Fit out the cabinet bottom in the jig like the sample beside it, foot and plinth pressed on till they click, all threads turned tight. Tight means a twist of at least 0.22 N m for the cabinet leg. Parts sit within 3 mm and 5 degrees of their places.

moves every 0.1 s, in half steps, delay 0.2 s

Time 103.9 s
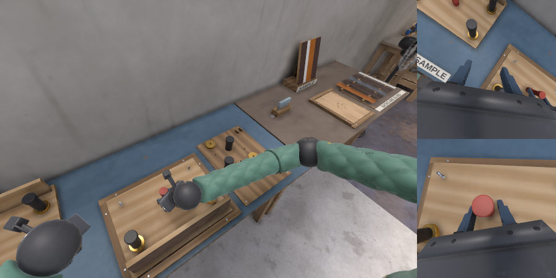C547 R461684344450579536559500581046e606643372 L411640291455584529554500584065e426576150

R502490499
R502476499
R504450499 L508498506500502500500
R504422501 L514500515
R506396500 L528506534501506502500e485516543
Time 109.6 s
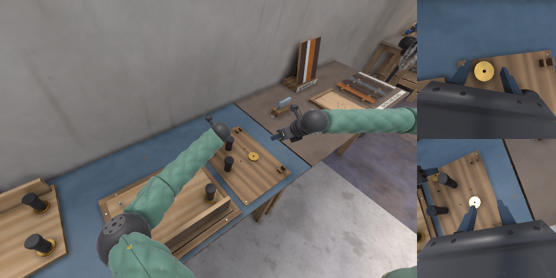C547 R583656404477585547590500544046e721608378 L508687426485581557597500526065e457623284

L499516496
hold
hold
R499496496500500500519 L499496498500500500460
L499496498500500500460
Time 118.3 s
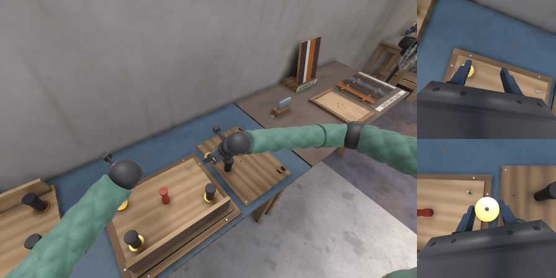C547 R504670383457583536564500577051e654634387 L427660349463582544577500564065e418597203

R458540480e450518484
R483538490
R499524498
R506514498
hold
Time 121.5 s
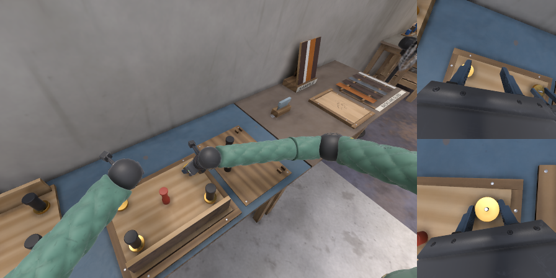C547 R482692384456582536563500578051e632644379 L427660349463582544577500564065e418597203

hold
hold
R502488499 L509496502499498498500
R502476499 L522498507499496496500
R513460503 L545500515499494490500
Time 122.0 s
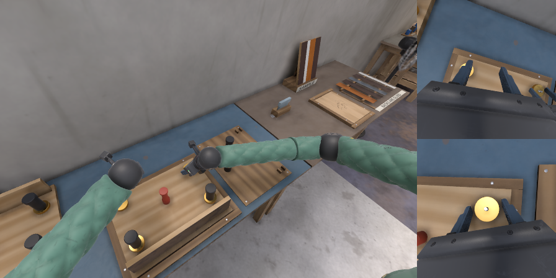C547 R482692384456583536563500578065e632644379 L427660349463582544577500564060e418597203

R531444506500502500500 L571502527500492484500
R557436512500506500500e535474522 L592502534498488478500e510524568
R583446515499510498500e558476522 L607504538496486476500e513526579
R602456519498512499500e575482519 L612502541495484474500e517530587
R606466520498512499500e580486514 L610504539493482475500e520534586
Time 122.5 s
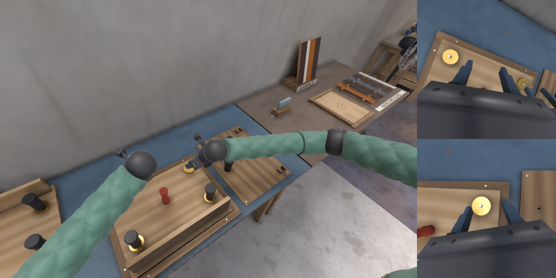C547 R490680386457583537565500576065e637640383 L443661355472587540571490570060e419601212

R609468521499514498500e584484511 L609504537492482477500e526534590
R606470520499514498500 L607504538491482480500e528534592
R607470521499512498500 L610504539491482480500e534534597
R606472520498512499500 L607502538489482482500e538532596
R611470520498514499500 L612502539487480483500e545534600
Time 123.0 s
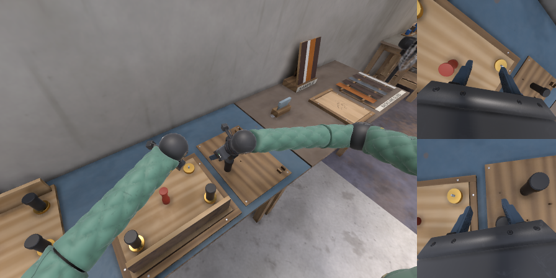C547 R518672391463583541574500568065e660635387 L471663366485594531555482581060e425608233

R608474519499514498500 L607504538488480485500e548532597
R609472521499512498500 L609502537486480485500e553530600
R605470522498512501500 L605502537484480488500e557526599
R606470520498514499500 L607504536485480490500
R606472518499514498500 L605508537485480491500
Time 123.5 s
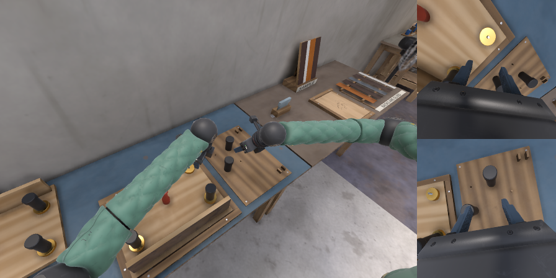C547 R546665397468584544581500559065e686627386 L500664376495598517537486592060e435615256

R604472516499512498500 L602512535483480492500
R595472516499510498500 L593516531484480494500
R580476514499510498500e567454487 L575524524489484497500
R558482509500508500500e547464490 L545530513493492498500
R534488503500504500500 L515524502498496499500
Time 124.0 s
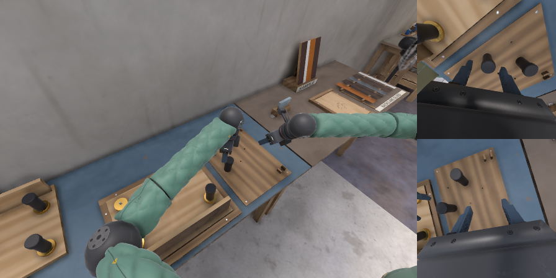C547 R573658402474585546587500550065e711616381 L526668385500600502519498598060e452622279

R518492499499502498500 L501516498
R508494500 L499506498
L499500498
hold
hold
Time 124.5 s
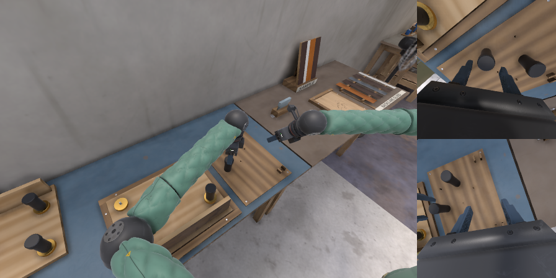C547 R580656403476585546588500547065e719610379 L530673387500600500517500599060e458625283

hold
hold
hold
hold
R499496496
R497496495 L497498495
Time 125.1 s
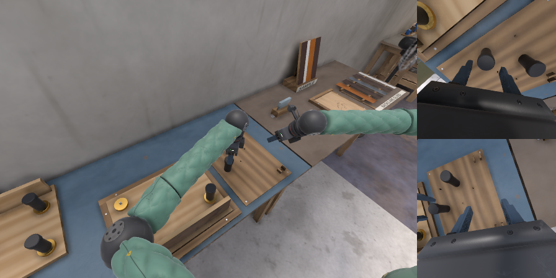C547 R580656403476585546588500547065e719610379 L530673387500600500517500599060e458625283

hold
R497498495
hold
hold
L501504498
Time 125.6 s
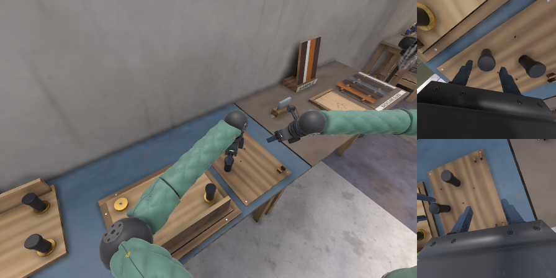C547 R580656403476585546588500547065e719610379 L530674386500600500517500599060e457625282

L501516498
L499532496
L499540496
L499536498
L499524498
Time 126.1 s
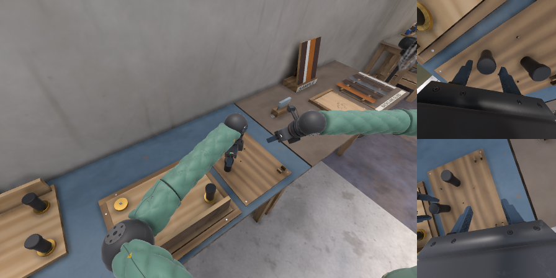C547 R580656403476585546588500547065e719610379 L530678386500600500517500599060e458627282

hold
hold
L499496498
hold
R499496498500500500494 L499498498500500500460
L501498498500500500460
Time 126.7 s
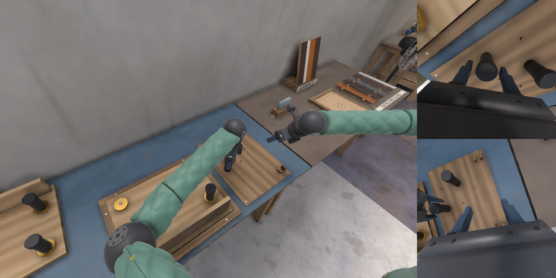C547 R580656403476585546588500547065e719610379 L530683386500600500517500599060e459629281

L501496498500500500460
L499496496
L499496496500500500460
L499496496500500500490
L499494498500500500490
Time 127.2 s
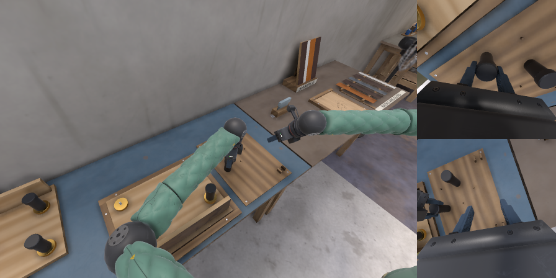C547 R580656403476585546588500547059e719610379 L530683386500600500517500599042e459629281

R493498498501492496500 L499484498500500500490
R488500501501482489500 L499466498
R478502504503464481500 L495438495
R469504506505450472500 L485414491502496499500
R463504510506438467500 L464408481500488500500
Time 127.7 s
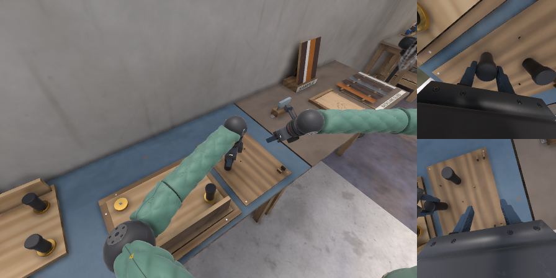C547 R578657403476586545584495555059e717610380 L530679386500600500517500599042e459628282

R459504509505432465500 L440414470500478500500
R461504510503432466500 L419436461500472500500
R459504509504430468500 L408452456500466500500
R459504511504430470500e444484529 L400468452500464500500
R461504510503430470500 L400480452500464500500
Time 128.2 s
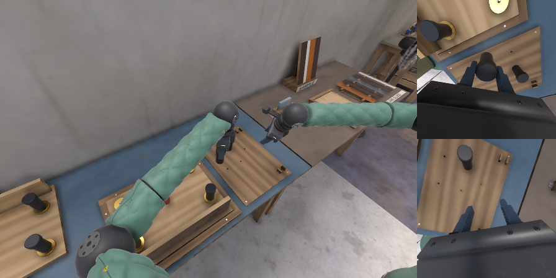C547 R568659407479591535535474590059e707608386 L516659380500600500500500600042e449620276

R462504512503428470500 L396488451500464500500
R461504510502428475500 L398492450498464501500
R461504510500428475500 L396492451500462500500
R461504510500428477500 L399494452500464500500
R461506508501428479500 L399494452500464500500e471488437
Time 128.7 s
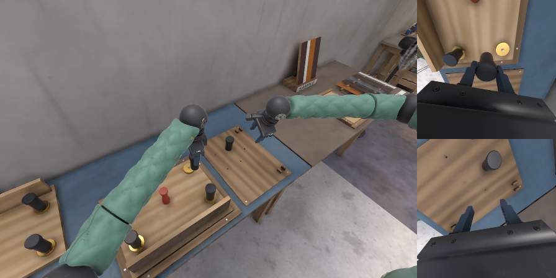C547 R558661410484596525467471590059e694604393 L489656368500600500467500594042e437619257

R461504508499426480500 L399494452500464500500
R461504510499424480500 L394492451500462500500
R461504510497426482500 L398494450500464500500
R464506512495426483500 L398494450501464502500
R462506512496424485500 L396494451501462502500
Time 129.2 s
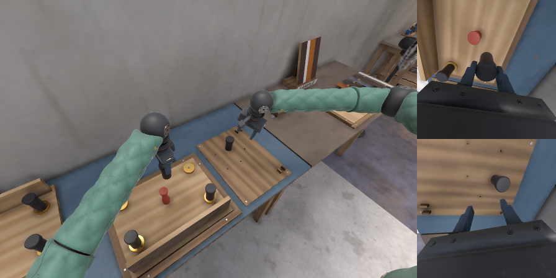C547 R548663414490598515415484549059e681600398 L462655357500600500438500578042e428616237

R463508510495426487500 L399498452500464500500
R464510512495426487500 L399502452500464500500
R466514511493428489500 L403512453500464500500
R466518511494430491500 L403524455500464500500
R477526508494448493500 L418544462500470500500
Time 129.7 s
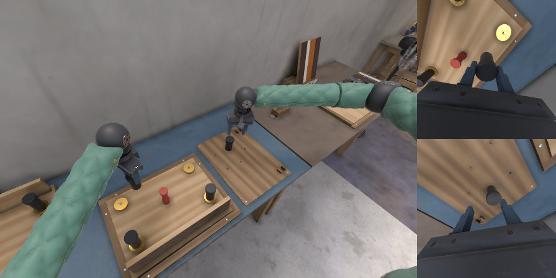C547 R537666417497600505401497485059e667598401 L434655345500600500415500553042e424613220

R488528503497470497500 L439556471501478502500
R498524501 L466558482499486502500e506514500
R502512499500496500500 L490542492
R504504501 L502524499
L504512499
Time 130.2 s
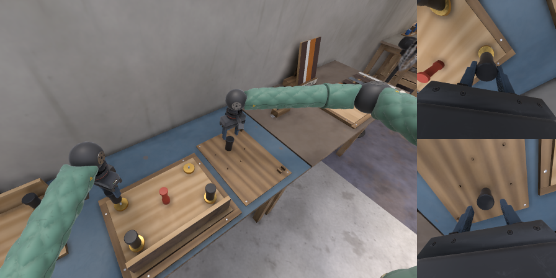C547 R532673419500600500411500454059e658599402 L417668337500600500406500534042e423614210

R502498499
L502498499
hold
hold
hold
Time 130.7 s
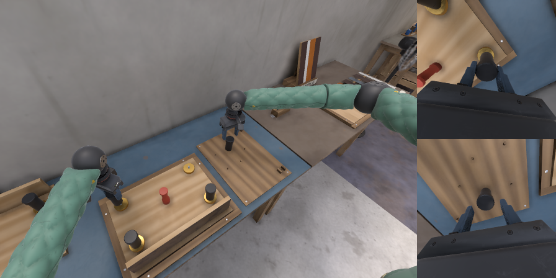C547 R532673419500600500412500453059e657599402 L417671337500600500406500534042e424615210

hold
hold
R506496500 L506494500
hold
R506498500 L506496500
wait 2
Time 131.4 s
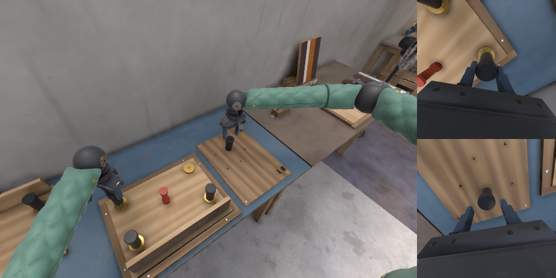C547 R533673419500600500412500453059e658599402 L418671338500600500406500535042e424615210

R502496499
R502500499 L502498499
R502510499 L502504501
R502524499 L502510501
R502538499 L502512499
R502540499 L502514499
R504530501 L502514499
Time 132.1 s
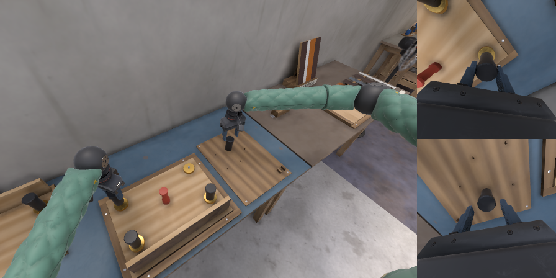C547 R533676419500600500412500453059e657600401 L418673338500600500406500535042e424615211

R504516499 L502508499
L502502499
hold
hold
hold
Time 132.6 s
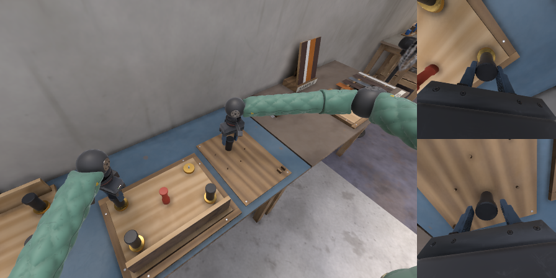C547 R533683419500600500412500453059e657603400 L418676338500600500406500535042e425617211

hold
hold
R502498499
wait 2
R502496499
hold
R502498499500500500460
R502498499500500500460
R502498499500500500460
R502496499500500500460
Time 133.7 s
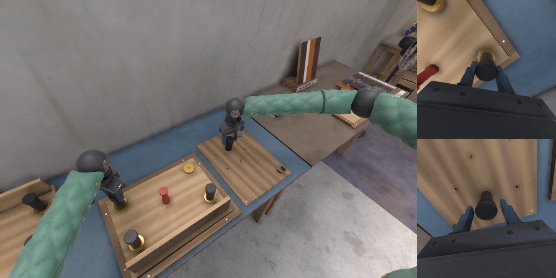C547 R533683419500600500412500453059e656604400 L418676338500600500406500535042e425617211

R502498499500500500490
R502498499501500502490
R504494499501500502490
R504484499
R499470498
R487452489500492500500
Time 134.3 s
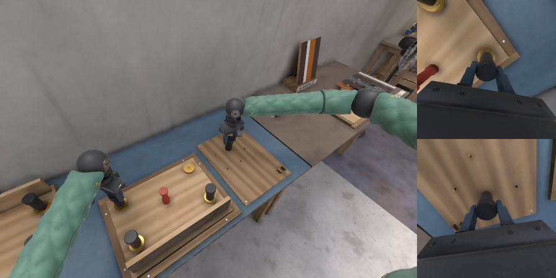C547 R533683419500600500412500453042e657604400 L418676338500600500406500535042e425617211

R471442477500482500500
R452448461500472500500
R437464450499466498500
R432478447499464498500
R432480447500462500500
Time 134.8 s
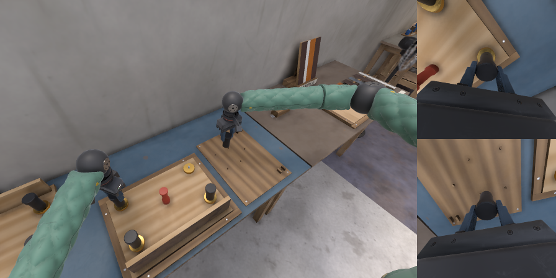C547 R527672415500600500418500443042e652599402 L418676338500600500406500535042e425617211

R434482447501462502500
R435484449501462502500
R433486449498462501500
R433486449500462500500
R432488446500462500500
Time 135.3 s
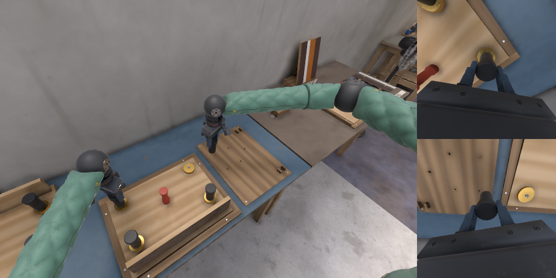C547 R508668401500600501442500419042e634598401 L418676338500600500406500535042e425617211

R432490447501462502500
R434498447501462502500
R440504452500464500500
R458514466500474500500
R479520483501488502500
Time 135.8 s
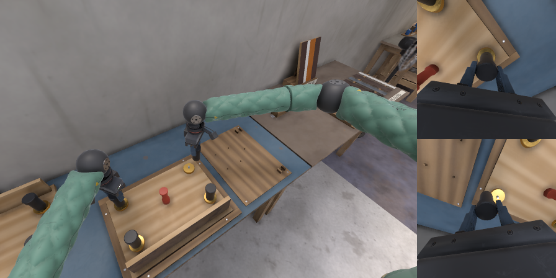C547 R490666388500600500473500404042e616597398 L417676338500600500406500535042e425617211

R494520493501496502500
R501512498
hold
hold
hold
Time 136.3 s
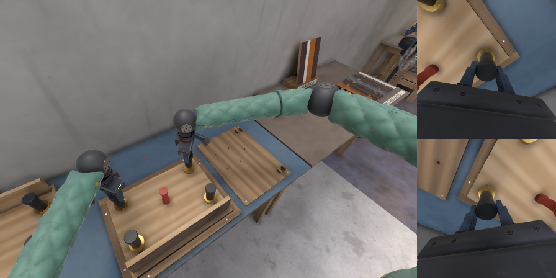C547 R483671383500600500485500401042e609598395 L418676338500600500406500535042e425617211

R504502499
R504508499
R504514499
R502514499
R502514499
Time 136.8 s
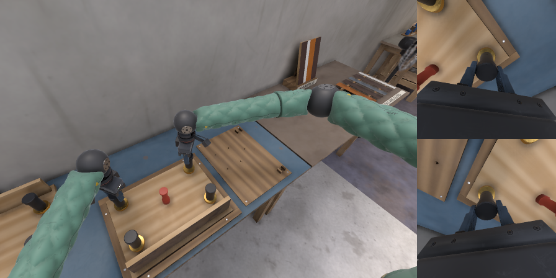C547 R483673383500600500485500401042e609599395 L418676338500600500406500535042e425617211

R502510499
R502506499
R502500499500500500500
hold
hold
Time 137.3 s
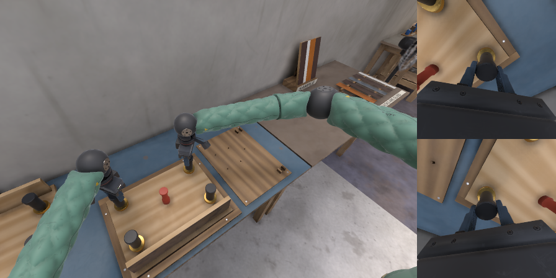C547 R483676383500600500485500401042e609601394 L418676338500600500406500535042e425617211

R502500499500544500500 L502498499500548500500
R502500501500590500500 L504498499500594500500
R502500501500610500500 L504498499500614500500
R502500501500610500500 L504498499500614500500
R504500499500612500500 L502498499500614500500
R504500499500610500500 L502498499500612500500
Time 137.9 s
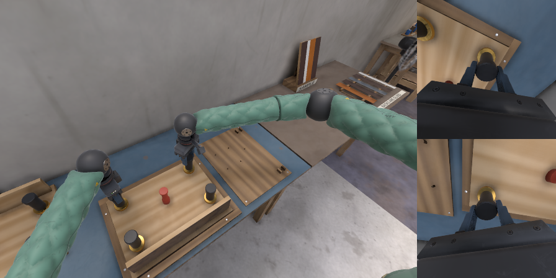C547 R483676383500600500440500420042e609603394 L418676338500600500436500577042e424614211

R504500499500608500500 L501498498500612500500
R504500499500608500500 L501498498500614500500
R504500499500610500500 L501498498500614500500
R504500499500610500500 L502498499500612500500
R504500499500610500500e491540482 L502498499500612500500e496484518
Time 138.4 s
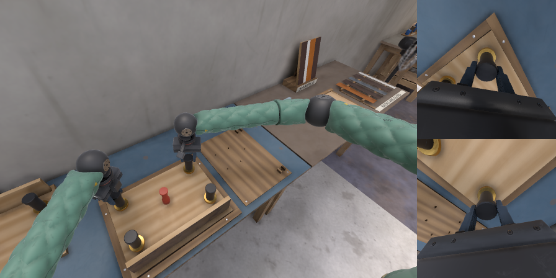C547 R483676383500600500400500506042e610609392 L418676338500600500533500594042e422610211

R504500499500608500500 L502498499500612500500
R504500499500610500500 L502498499500614500500
R502500499500608500500 L502498499500612500500
R502500499501608502500 L502498499500612500500
R502500499501608502500 L502496499500610500500
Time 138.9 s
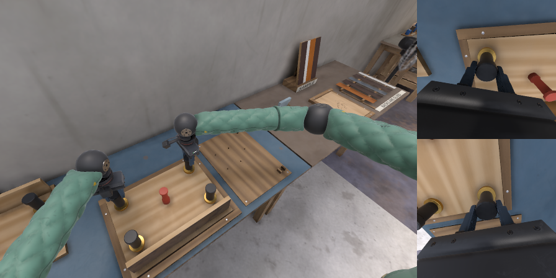C547 R484676383500600500450500586042e610617389 L417676338500600500598500521042e420605211

R502500499501610502500e487542474 L502496499500612500500
R502500499501610502500 L502496499500612500500
R502500499501612502500 L502496499500614500500
R502500499500608500500 L502496499500610500500
R502500499500610500500 L502496499500614500500
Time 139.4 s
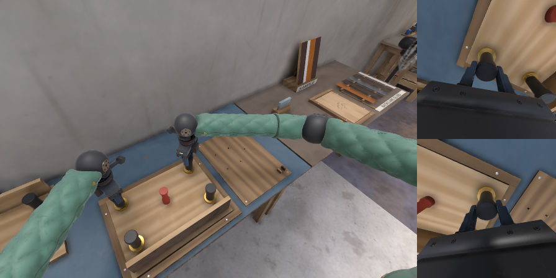C547 R484676383500600500544500590042e611626385 L417676338500600500569500428042e420602212

R502500499500608500500e483544467 L502496499500612500500
R502498499502610499500 L502496501500614500500
R502498499502608499500 L502496501501612502500e499490519
R502498499500608500500 L502496499501612502500
R502498499500610500500 L502496499500614500500
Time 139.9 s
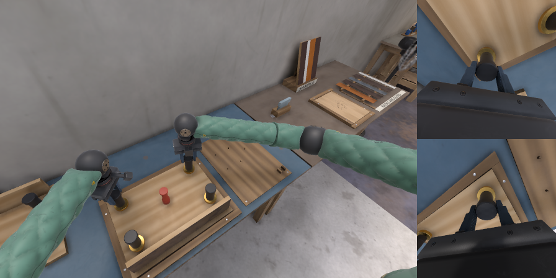C547 R483676383500600500599500514042e610636379 L417676338500600500475500403042e419599212

R502498499500610500500 L502496499500612500500
R502498499500608500500e474544455 L504496499500610500500
R502498499499610502500 L502496499500588500500
R502498499499614502500 L502496499500544500500
R502498501501590502500
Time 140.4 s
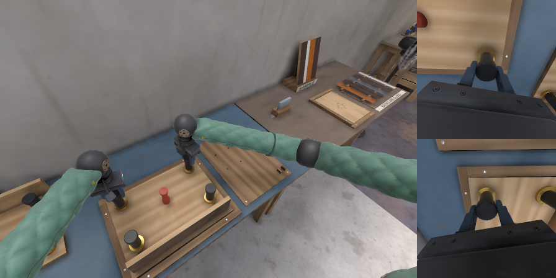C547 R483676383501600501566500425042e607646370 L417676338500600500405500470042e418596213

R502498499501548502500 L502496499500502500500
hold
R502498501501502502500
hold
R502498499500500500510 L502496499500500500510
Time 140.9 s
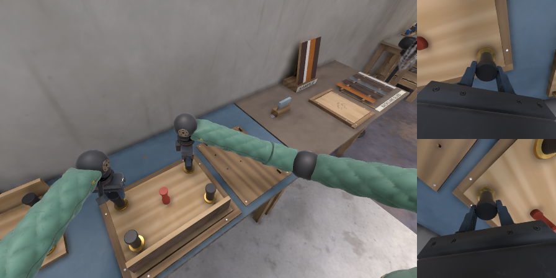C547 R483676383500600500511500401042e604653363 L417676338500600500401500490042e418595213

hold
hold
hold
R504496499501474502500 L504496499500474500500
R504496499501430502500 L504496499500430500500
R504496501500398500500e509434560 L504496499501398502500
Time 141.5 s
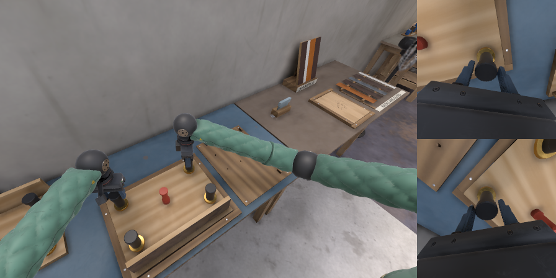C547 R483677383501600500511500401052e604653363 L417677338500600500401500490052e418595213

R504496501500390500500 L504496499501386502500
R505496503498388501500 L504496499500386500500e504512515
R503498497498384501500 L504496499500382500500
R501494498500384500500 L501496498500382500500
R504496499500386500500 L503498497500384500500
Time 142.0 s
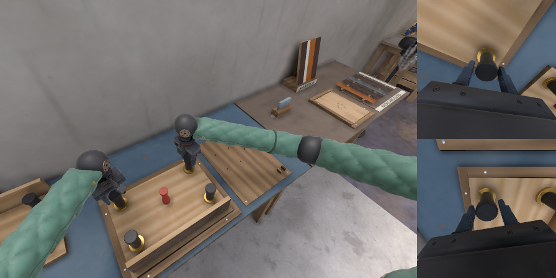C547 R483677383500600500581500441052e609641375 L417676338500600500441500419052e418597213

R502494499500384500500 L503498497500384500500
R502496499498384501500 L504496501500384500500
R502496499498384501500 L502496501501382502500
R504498499500386500500 L502496499501384502500
R504496499500384500500 L502496499500382500500e505516513
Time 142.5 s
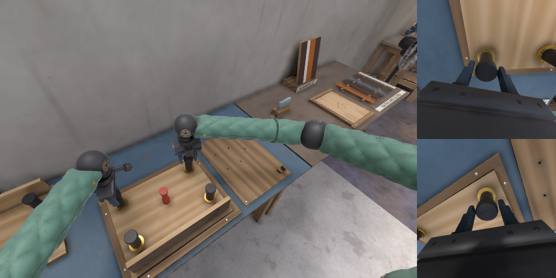C547 R483676383500600500591500541052e610629383 L417676338500600500542500409052e419601212

R502496499500386500500 L503496497502386499500
R502496499498386501500 L504496499500386500500
R502496499498386501500e485476506 L504496499500384500500
R504496499500388500500 L502496501501386502500
R504496499500384500500 L501498498501382502500
